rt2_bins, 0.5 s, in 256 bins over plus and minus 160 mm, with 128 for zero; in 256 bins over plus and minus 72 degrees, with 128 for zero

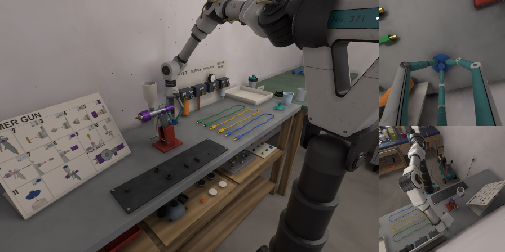R 136 -769 24, 0 0 -100, 87 -49 0, 25, tips 0 -19 200, 16 10 199, -16 9 199. Base. Camera 529 217 530, -40 -79 -46, -89 46 -2

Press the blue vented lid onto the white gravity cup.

0 128 128 128 128 128 128 255 128 135 127 122 124 127 134 125 127 128 128 128
